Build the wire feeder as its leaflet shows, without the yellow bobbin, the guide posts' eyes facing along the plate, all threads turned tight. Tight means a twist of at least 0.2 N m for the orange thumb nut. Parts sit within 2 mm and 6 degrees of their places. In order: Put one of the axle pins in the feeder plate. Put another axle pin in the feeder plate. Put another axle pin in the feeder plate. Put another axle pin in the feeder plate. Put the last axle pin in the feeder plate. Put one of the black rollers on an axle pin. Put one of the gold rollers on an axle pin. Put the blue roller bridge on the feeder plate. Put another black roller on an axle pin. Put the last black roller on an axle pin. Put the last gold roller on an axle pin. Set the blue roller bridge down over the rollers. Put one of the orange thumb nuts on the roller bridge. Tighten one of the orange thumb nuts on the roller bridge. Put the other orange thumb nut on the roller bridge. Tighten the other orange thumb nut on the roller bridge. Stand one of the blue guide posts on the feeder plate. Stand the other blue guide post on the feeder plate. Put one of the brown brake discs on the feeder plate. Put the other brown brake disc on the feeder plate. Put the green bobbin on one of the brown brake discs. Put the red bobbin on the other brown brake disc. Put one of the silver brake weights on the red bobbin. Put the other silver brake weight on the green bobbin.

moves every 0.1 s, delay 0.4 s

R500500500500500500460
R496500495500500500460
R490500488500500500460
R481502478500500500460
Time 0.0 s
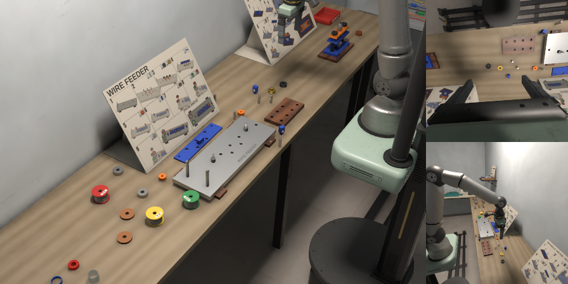C539 R572738694500600500443500418110e630645633

R472505468500500500464
R473514468
R481526477
R490534488
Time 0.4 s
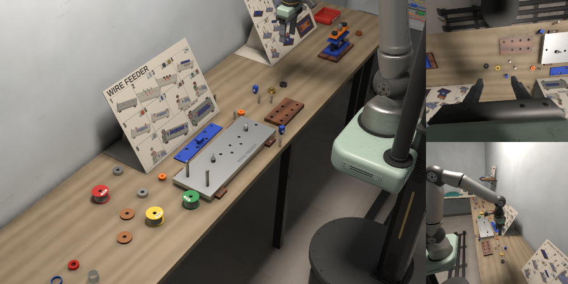C539 R568739689500600500443500418033e629645632

R496536495
R499537499
R500538500
R500538500
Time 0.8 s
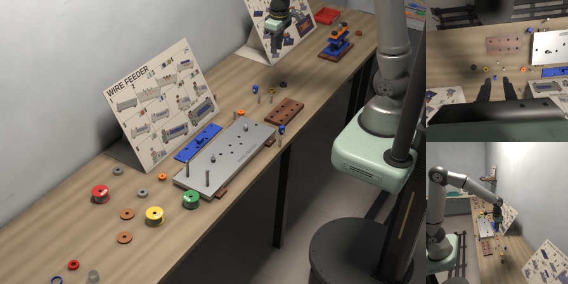C539 R559749679500600500443500418026e624646634

R500537500
R500537501
R501537500
R500533500
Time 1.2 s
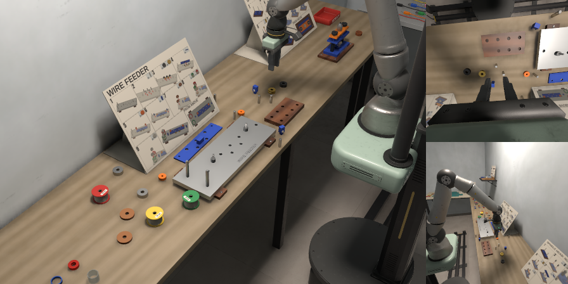C539 R559765678500600500443500418026e617650639

R500526500
R500516500
R500507500
hold
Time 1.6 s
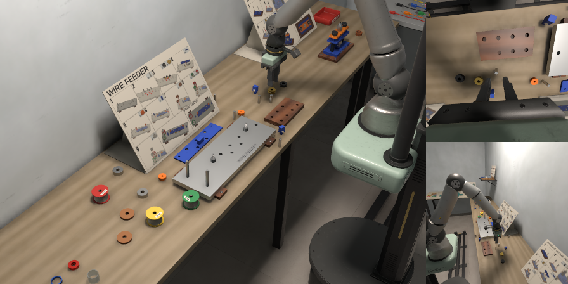C539 R559781678500600500443500418026e608655645

hold
R500501500
R500507501
R500515502
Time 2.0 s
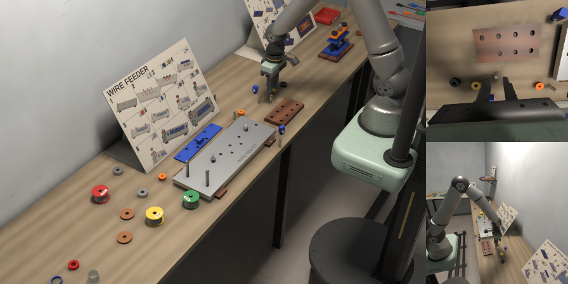C539 R559786679500600500443500418026e606656647

R500520501
R500521500
R500514500
R500506500
R500502500
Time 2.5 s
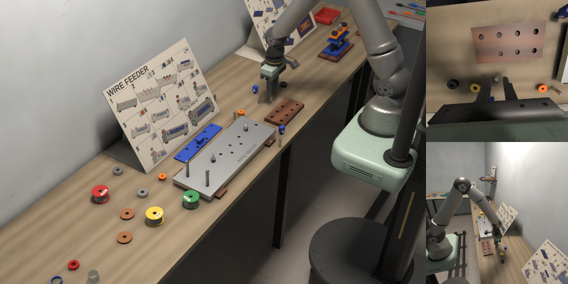C539 R559791679500600500443500418026e603659650

hold
hold
R500499500500500500474
hold
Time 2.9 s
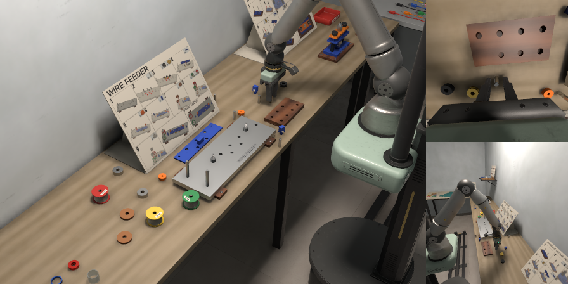C539 R559796679500600500443500418026e600661651

hold
hold
hold
hold
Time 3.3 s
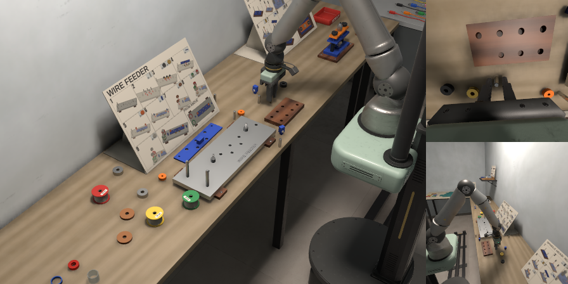C539 R559795679500600500443500418009e600661651

R500492500
R499482498
R495471490
R488466479
R482473467
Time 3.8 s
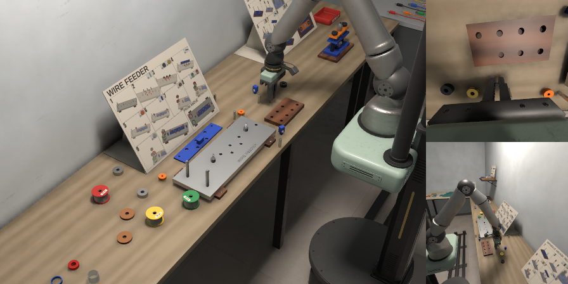C539 R559794679500600500443500418009e601661651

R477485459
R474493456
R474494455
R475494455
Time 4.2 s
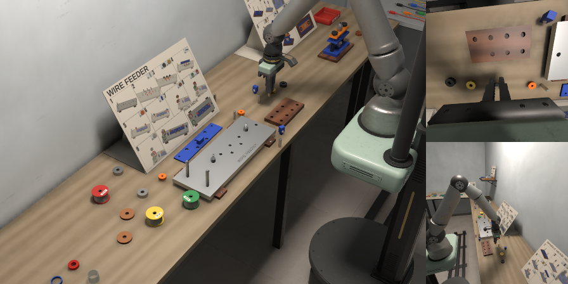C539 R554782670500600500443500418009e606655642

R475494455
R474495455
R474495455
R475495455
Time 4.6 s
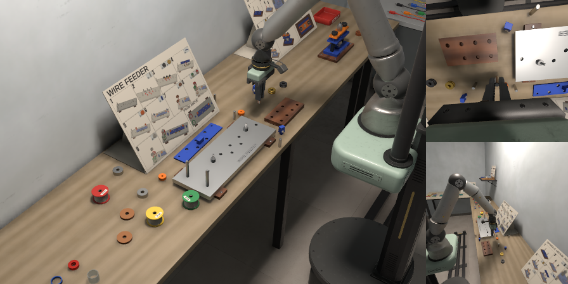C539 R542778651500600500443500418009e602654633

R474494455
R474494455
R475495455
R474494455
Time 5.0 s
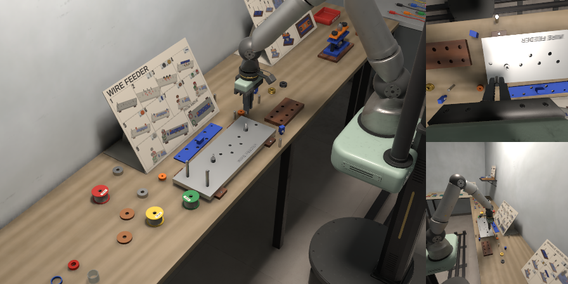C539 R531776631500600500443500418009e597656626

R475495456
R478502461
R481511467
R487522478
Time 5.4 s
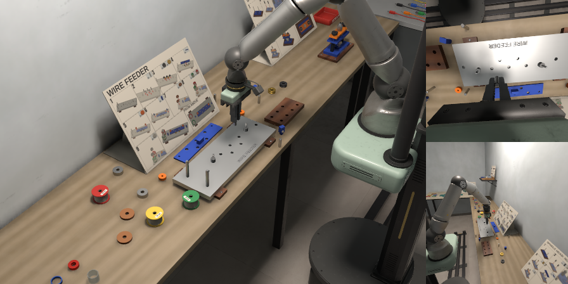C539 R519773611500600500443500418009e591660618

R493529488
R497527495
R499521498
R501511500
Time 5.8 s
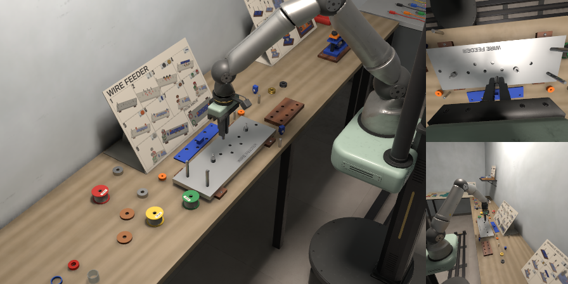C539 R511778597501600500443501418009e583666612

hold
hold
R500500500
hold
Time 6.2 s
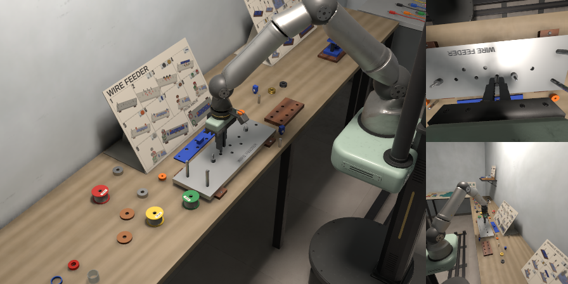C539 R510787596500600500443500418009e578671610

R499502500
R499504500
R499505500
R500505500
R500505500
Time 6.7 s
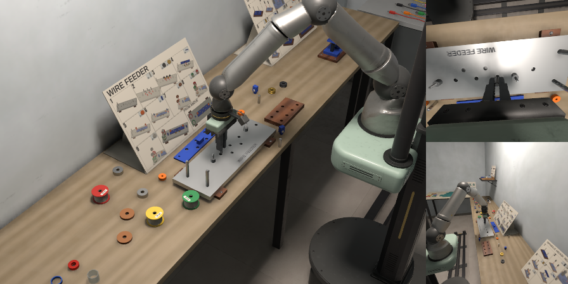C539 R510787596500600500443500418009e578671610

R500506500
R500505500
R500504500
R500503500
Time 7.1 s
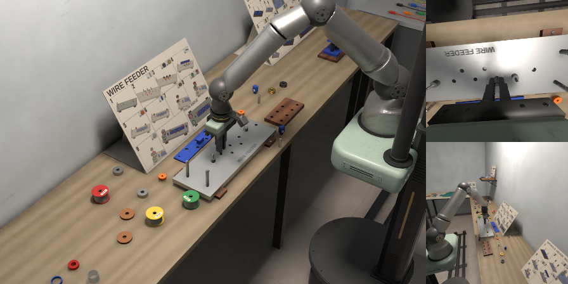C539 R510789596500600500443500418009e577672610

R500501500
hold
hold
R500501500500500500511
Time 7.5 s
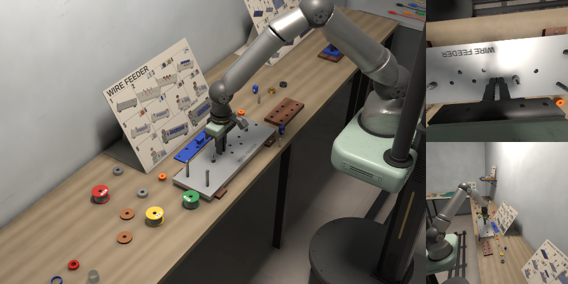C539 R510792596500600500443500418009e576673610

hold
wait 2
R500495500
R501488501
R509483503500500500506
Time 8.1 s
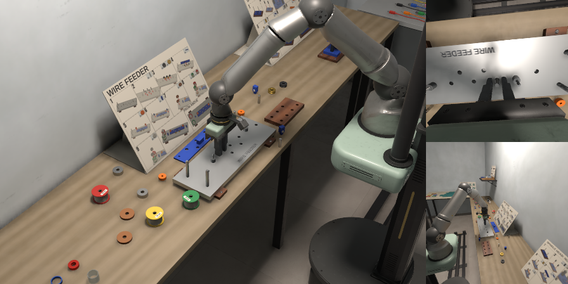C539 R510792596500600500443500418020e576673610

R523482508
R535485512
R543492515
R546499516
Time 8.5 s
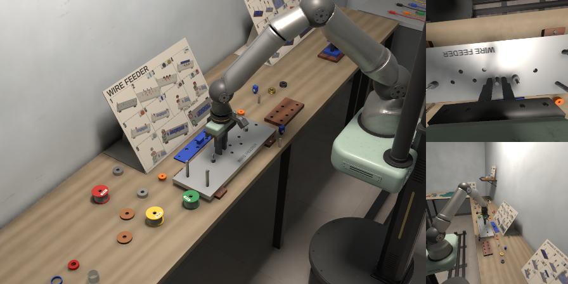C539 R511788596500600500443500418022e579670611

R547500516
R547500516
R546500516
R545500516
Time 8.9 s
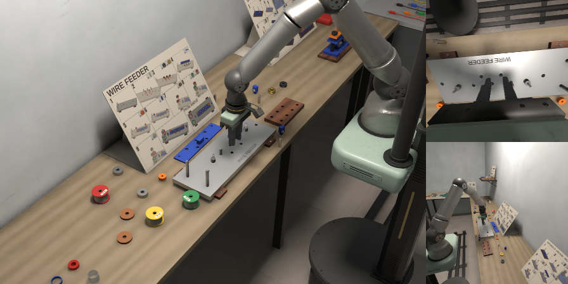C539 R527783601500600500443500418026e591660614

R543501515
R535503512
R523507507
R511507504
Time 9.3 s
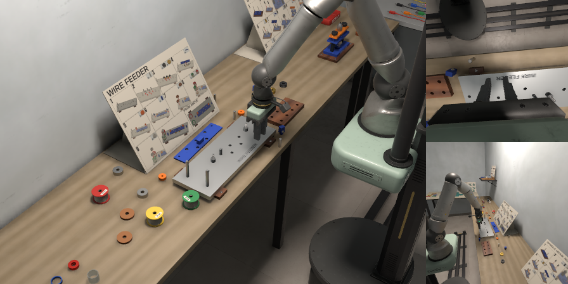C539 R547784608500600500443500418026e604652616

hold
hold
R500500500
hold
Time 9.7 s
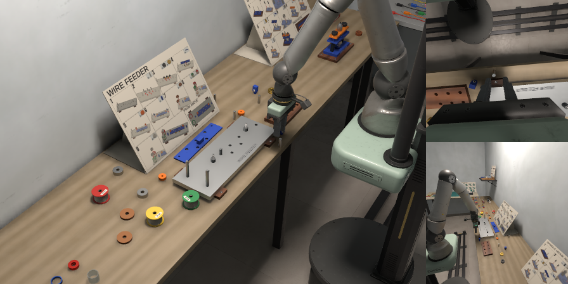C539 R561786612500600500443500418026e608650618

R500505501
R500512502
R500518502
R500521501
R500518501
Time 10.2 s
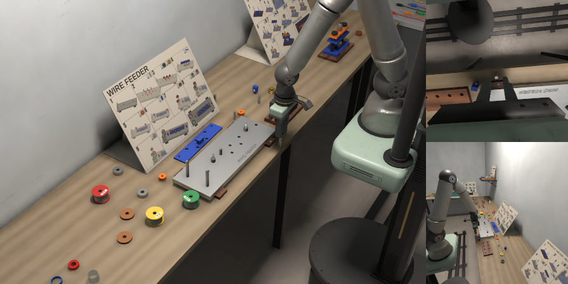C539 R561787613500600500443500418026e607650618

R500510500
R500503500
R500501500
R500501500500500500474
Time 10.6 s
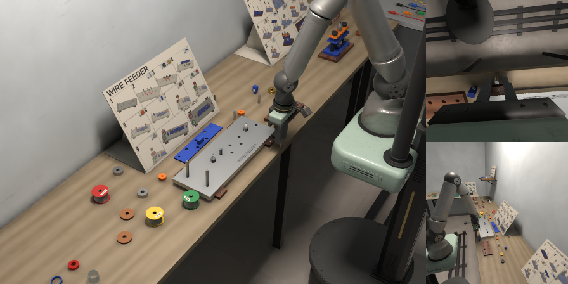C539 R561795613500600500443500418026e599654618

hold
hold
hold
hold
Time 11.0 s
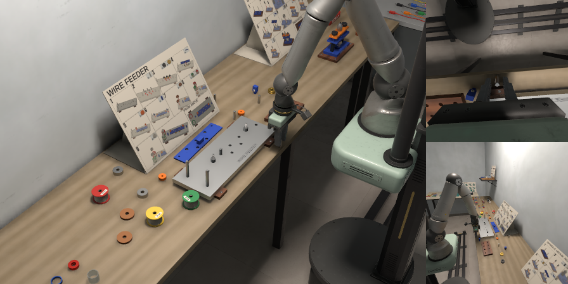C539 R561796613500600500443500418026e598655618

hold
hold
hold
hold
hold
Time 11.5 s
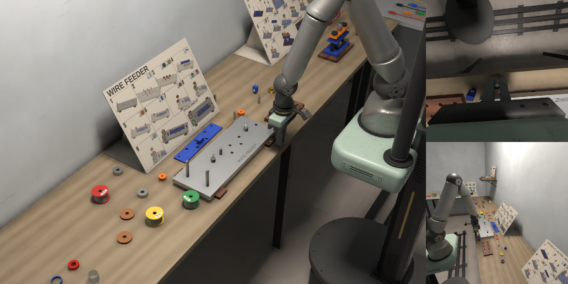C539 R561796613500600500443500418009e598655617

R499492500
R496483499
R485477497
R471477496
R459485494
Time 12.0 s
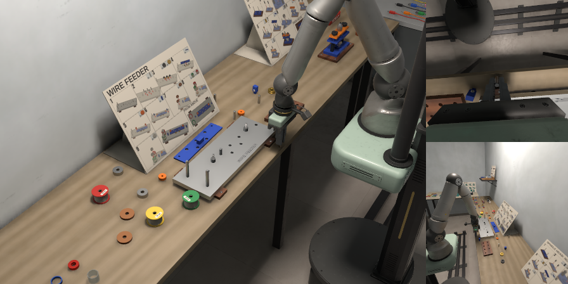C539 R561795613500600500443500418009e600654618

R453495493
R450500492
R451500492
R453500493
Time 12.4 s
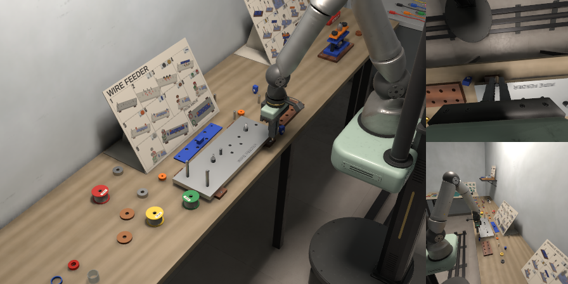C539 R549786612500600500443500418009e601653617

R457502494
R468504495
R481506497
R492504499
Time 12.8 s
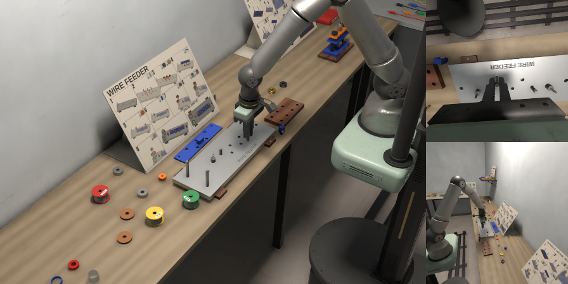C539 R528786609501600500443500418009e589661616

hold
hold
R500500500
hold
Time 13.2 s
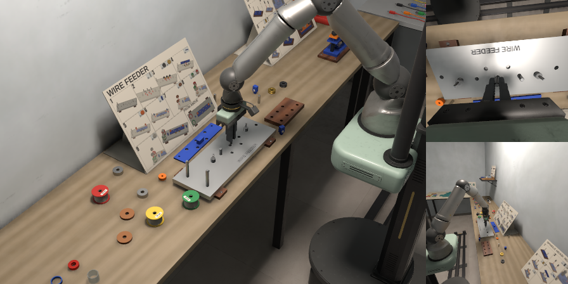C539 R518788607500600500443500418009e583666616

R500502500
R499504500
R499505500
R500505499
R500505500
R500505500
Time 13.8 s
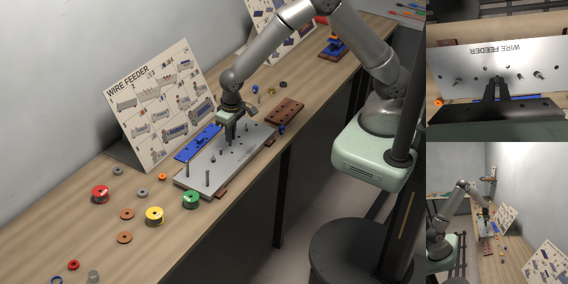C539 R518788607500600500443500418009e582667616

R500505500
R500505500
hold
hold
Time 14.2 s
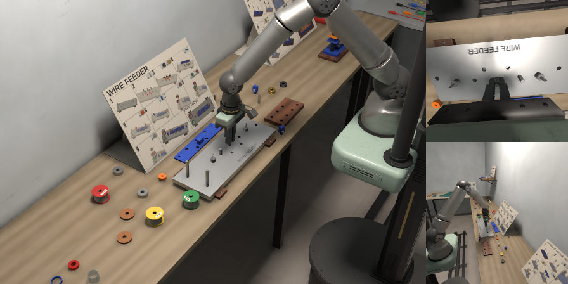C539 R518791607500600500443500418009e581668616

R500501500500500500511
hold
R500498500
R500490500
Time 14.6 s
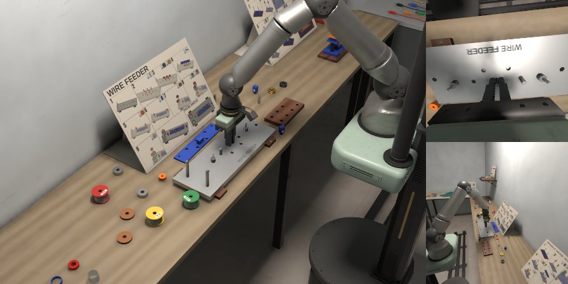C539 R518792607500600500443500418009e580668615

R501482503500499501506
R502480518501493502500
R504482534503486504500
R504489546503482506500
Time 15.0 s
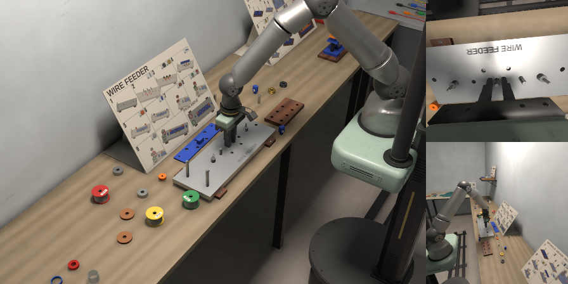C539 R518791607500600500443500418020e581668616

R505496552503479507500
R505500555502478507500
R505500554502478508500
R505500551502477509500
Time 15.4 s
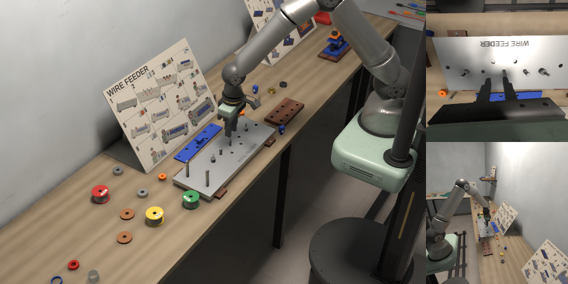C539 R519783617495600502455500410026e588662622

R504501545501478508500
R503505533500486505500
R502508519500495502500
R501506508
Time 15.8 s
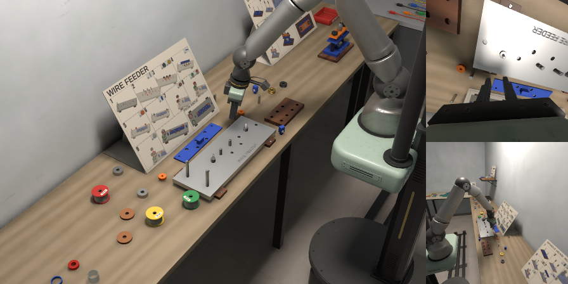C539 R521783641483598502487500401026e595660637

R500502503500500500500
hold
hold
R500507499
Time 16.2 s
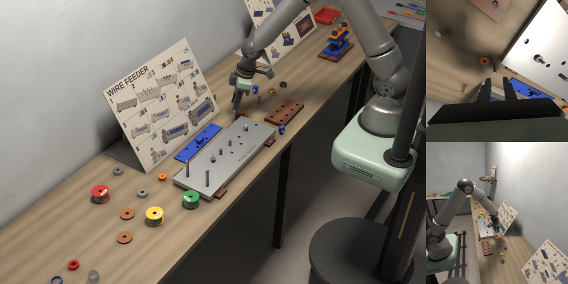C539 R523785653476597499505500400026e597661646

R499515499
R499521500
R500520500
R500514500
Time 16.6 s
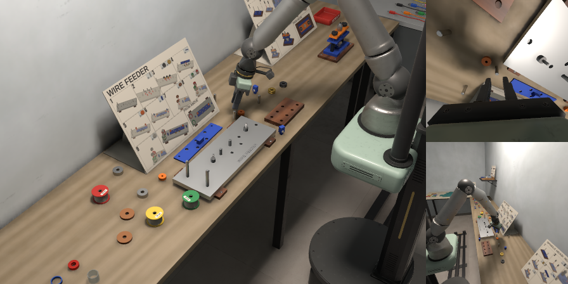C539 R523786654476597499505500400026e596662646

R500507500
hold
hold
R500500500500500500474
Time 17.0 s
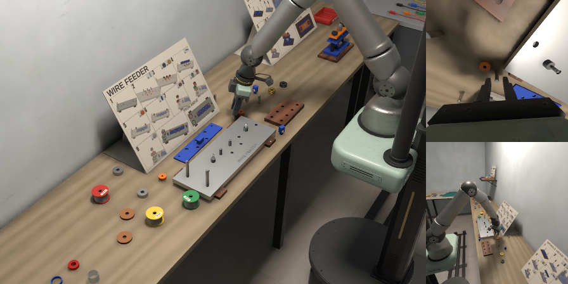C539 R523794653476597499505500400026e591666648

hold
hold
hold
hold
